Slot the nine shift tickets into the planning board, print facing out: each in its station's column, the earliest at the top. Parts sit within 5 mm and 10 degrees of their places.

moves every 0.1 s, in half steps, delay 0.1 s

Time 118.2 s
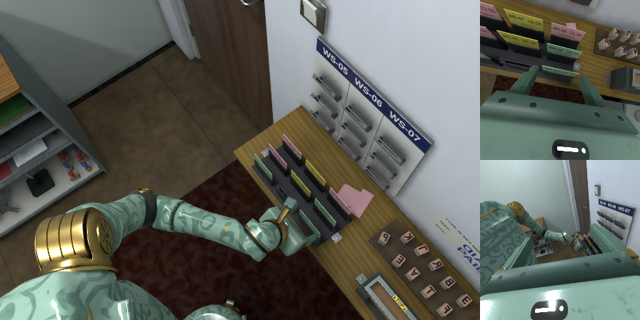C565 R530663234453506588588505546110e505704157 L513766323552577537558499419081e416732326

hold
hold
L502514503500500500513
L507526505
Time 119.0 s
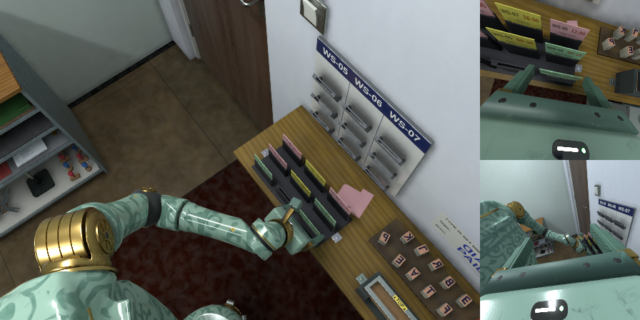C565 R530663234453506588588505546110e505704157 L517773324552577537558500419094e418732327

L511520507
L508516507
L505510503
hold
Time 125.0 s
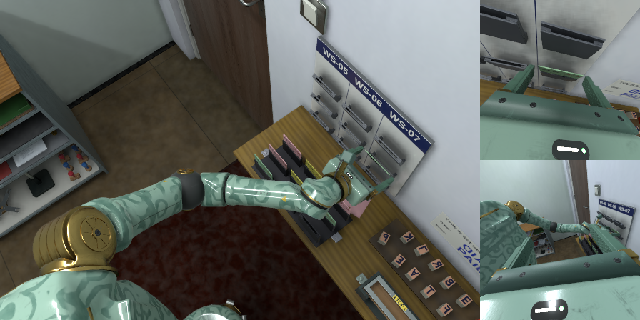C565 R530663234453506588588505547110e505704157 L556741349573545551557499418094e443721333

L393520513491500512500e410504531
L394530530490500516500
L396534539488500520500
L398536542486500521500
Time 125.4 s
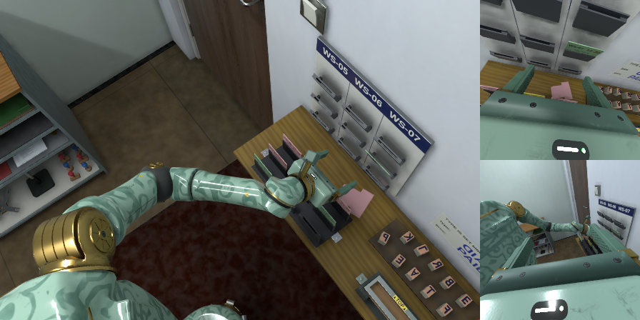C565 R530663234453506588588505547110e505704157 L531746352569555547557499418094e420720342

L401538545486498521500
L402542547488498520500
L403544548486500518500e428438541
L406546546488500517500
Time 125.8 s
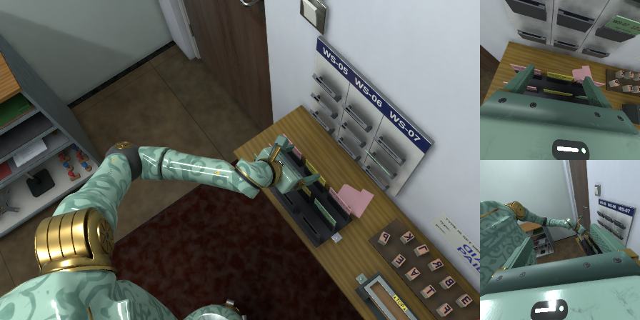C565 R530663234453506588588505547110e505704157 L512753360560567543558500419094e408712350

L411550542491498515500
L428552531495498509500
L445550518497500505500
L465540507498500504500
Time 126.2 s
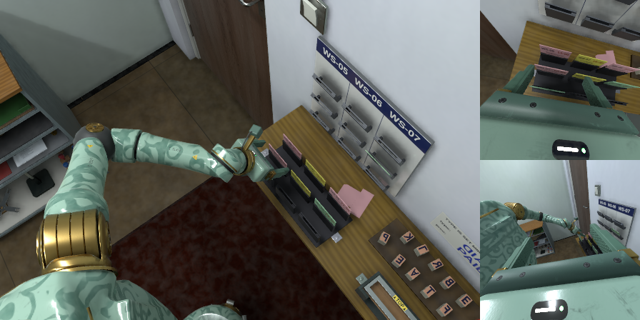C565 R530663234453506588588505546110e505704157 L493764369553576537558499419094e394700355

L481528502
L493516498
L499508498500500500500
hold
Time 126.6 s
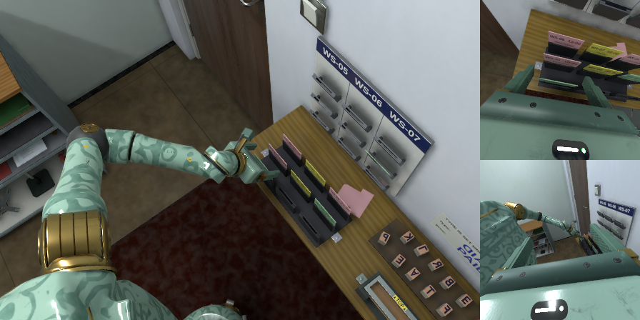C565 R530663234453506588588505546110e505704157 L489769369552577537558500419094e393701354

hold
L499512498
L496524498
L497534500
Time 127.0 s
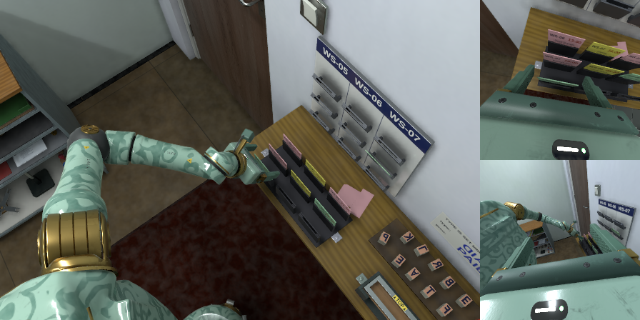C565 R530663234453506588588505546110e505704157 L489770369552577537558499419094e393701354

L500536500
L500530500
L498520501
L500510500
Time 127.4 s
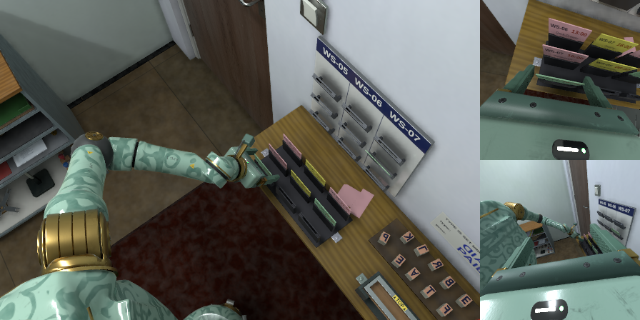C565 R530663234453506588588505546110e505704157 L489777369552577537558500419094e394706352

hold
hold
L500502500500500500486
hold
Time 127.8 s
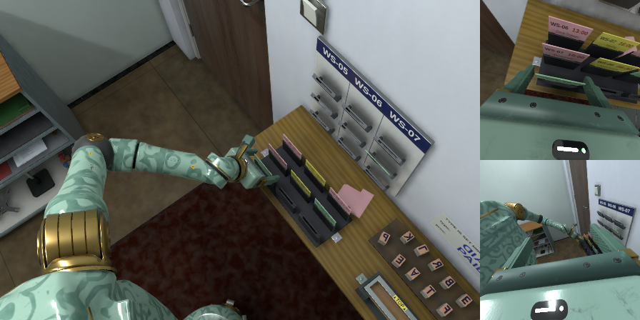C565 R530663234453506588588505546110e505704157 L489777369552577537558500419092e394706351

hold
hold
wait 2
L500488500e494494502
L499472498
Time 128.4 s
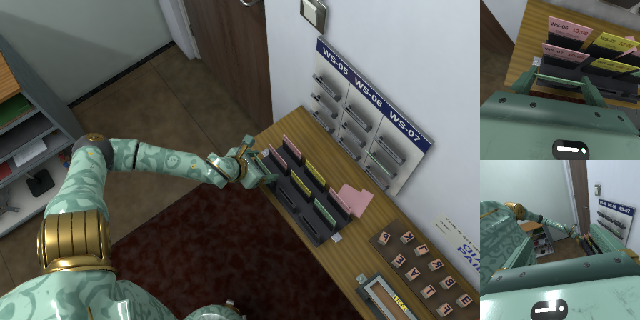C565 R530663234453506588588505546110e505704157 L489776369552577537558499419083e394706351

L499456498
L499448498
L502442499
L507436502
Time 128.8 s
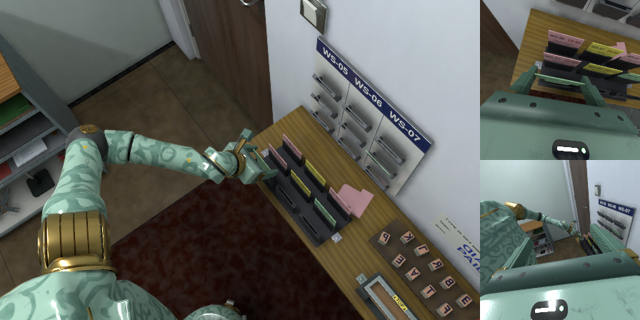C565 R530663234453506588588505547110e505704157 L489767369552577537558499419083e393701354

L522430515503500495500e506456523
L540430532506500488500e514470517
L558446548508502478500e518498506
L570468557510502471500e519528492
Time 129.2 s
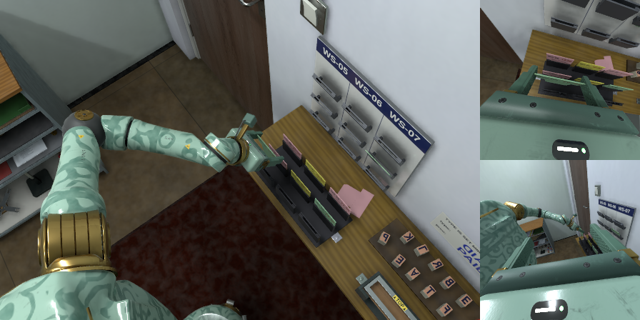C565 R530663234453506588588505547110e504704157 L495752374557573539558498419083e394693359

L571484558512502467500e522552480
L570494557514502466500e527562473
L569502555514502469500
L571504554512500473500
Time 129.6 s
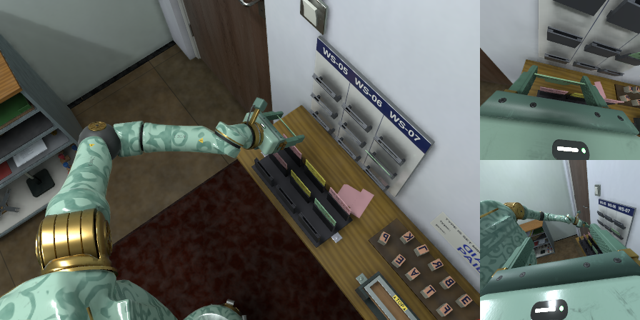C565 R530663234453506588588505546110e505704157 L512749387573552544555492417083e402705354

L559508543509500483500
L545510531505500491500
L529510520
L518508514
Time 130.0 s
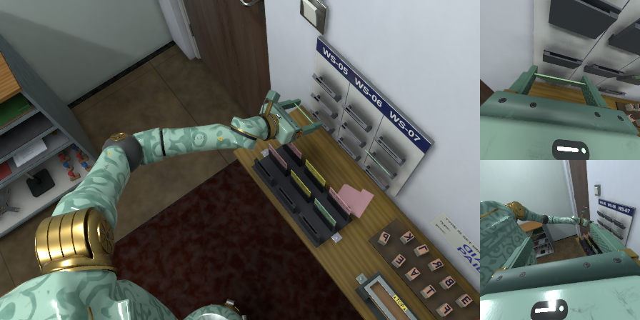C565 R530663234453506588588505546110e505704157 L522751394577544546554491417083e412710352

L509504508
hold
hold
hold
hold
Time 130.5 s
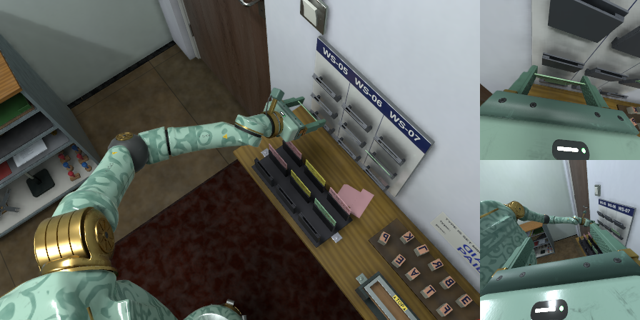C565 R530663234453506588588505546110e505704157 L524751395577544546554491417083e413710352

hold
L499504498
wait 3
L502506503
L505510506
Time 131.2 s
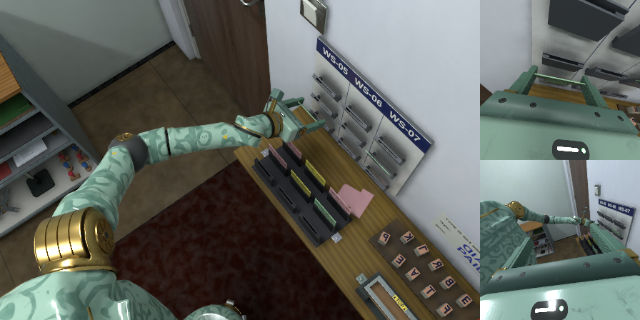C565 R530663234453506588588505546110e505704157 L524751395577544546554491417083e413710352

L506512508
L505510509
L503510508
L501512507
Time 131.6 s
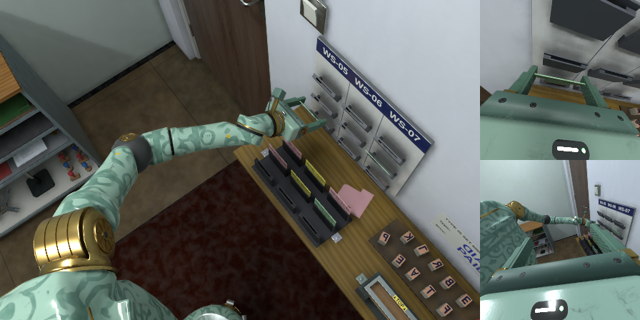C565 R530663234453506588588505546110e505704157 L525754397577544546554491417083e416710352

L502516503504498502500
L508522501508496504500
L515534503509494505500
L516544508508494507500
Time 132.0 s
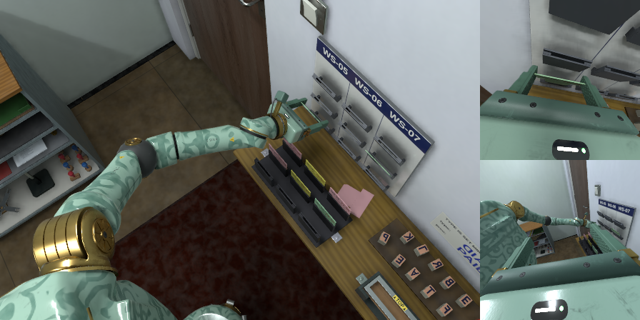C565 R530663234453506588588505546110e505704157 L526757397576544548556495417083e418712350

L515546509505496503500
L513540510
L506524508
L501510504
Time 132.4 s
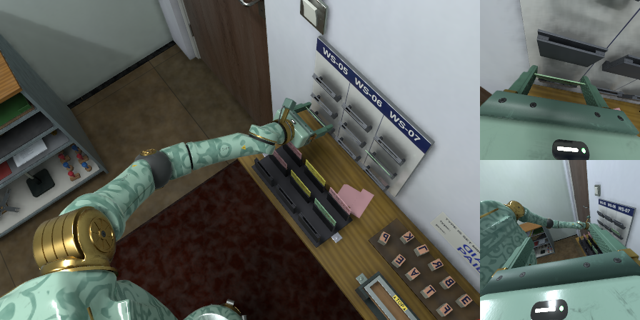C565 R530663234453506588588505546110e505704157 L530765399574544551557498418083e426717344

hold
hold
L498502501501500502511
hold
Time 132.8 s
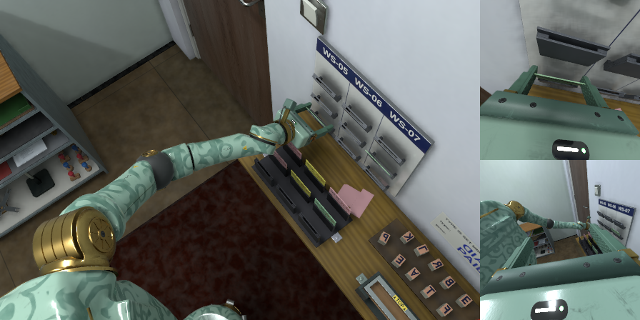C565 R530663234453506588588505546110e505704157 L530766399574544551557499418094e426717344

L498502501
hold
L498500497
L488498491
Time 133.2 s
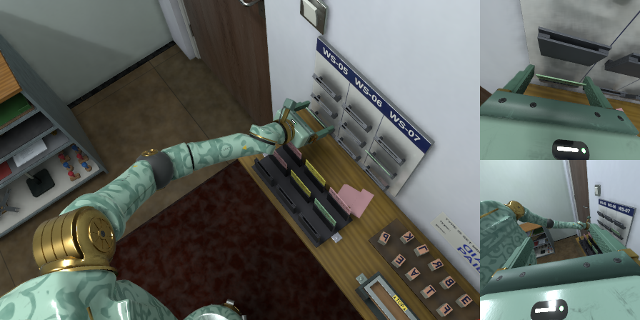C565 R530663234453506588588505547110e505704157 L530765399574544551557499418094e426717344

L475494481498500501500
L453488466493500508500e437492514
L436488451488500514500e423478525
L432492446485500522500
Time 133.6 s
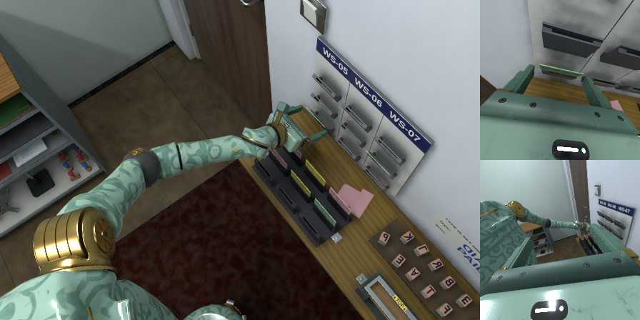C565 R530663234453506588588505547110e505704157 L522763394572549550558499418094e419717346

L438498447481500528500
L438506447480500529500
L438514447480500529500
L443524453483500524500
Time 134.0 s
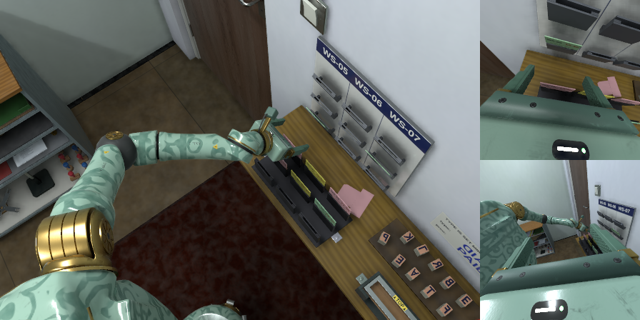C565 R530663234453506588588505547110e505704157 L507763382559569542558499419094e405706354

L452532462486500518500e481484508
L467532475493500511500
L483526488497500505500
hold
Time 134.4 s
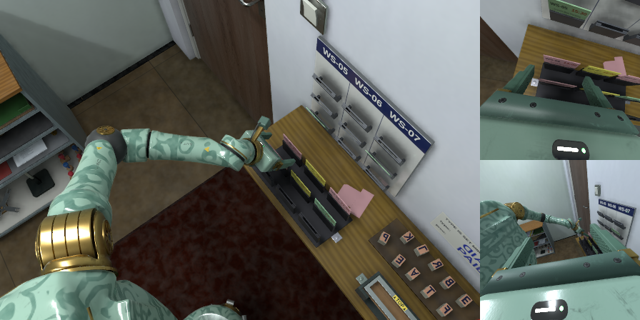C565 R530663234453506588588505546110e505704157 L500769376553576538559500419094e402705354

L499506498
hold
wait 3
L500510500
L500522500
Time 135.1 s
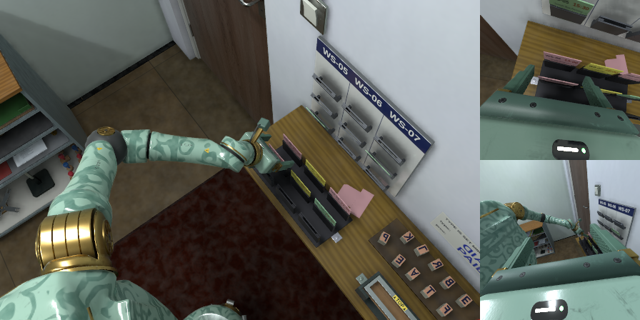C565 R530663234453506588588505547110e505704157 L500770376552577537559500419094e402705354

L500532500
L500536503
L498532501
L500520500
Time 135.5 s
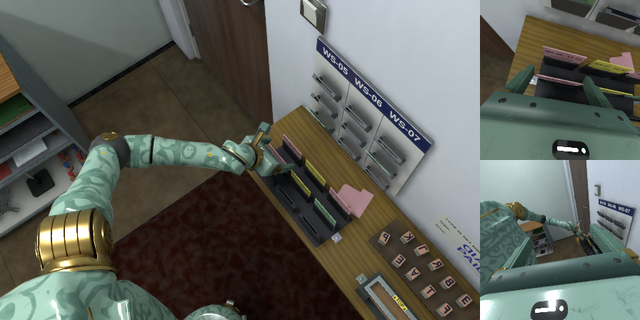C565 R530663234453506588588505546110e505704157 L500776376552577537558500419094e403708352

L500510500
hold
hold
L499502498500502500486
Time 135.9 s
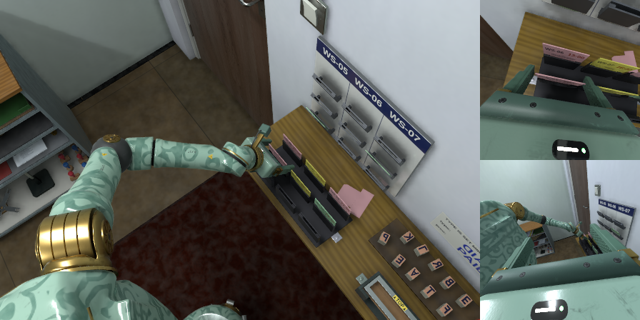C565 R530663234453506588588505546110e505704157 L500777376552577537558500419094e403709352

hold
hold
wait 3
L500488500
L500472500
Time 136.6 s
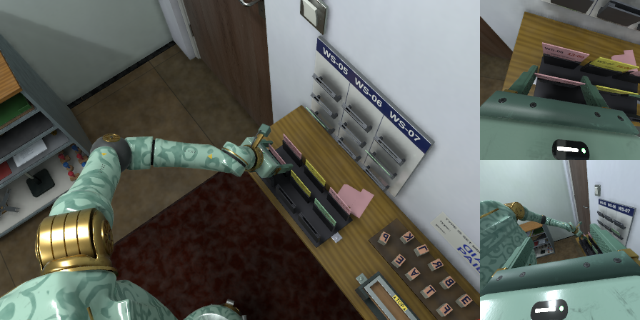C565 R530663234453506588588505546110e505704157 L500777376553577537558500418083e403709352

L500456500
L499446498e491470517
L500440497
L503432498
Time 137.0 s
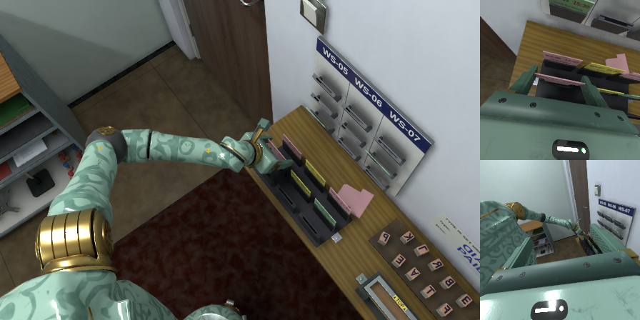C565 R530663234453506588588505547110e505704157 L500767376553577537558500418083e401702356

L509418493502500499500
L520408487502500496500
L534406476504500492500e517476515
L547408466504500489500e522498505
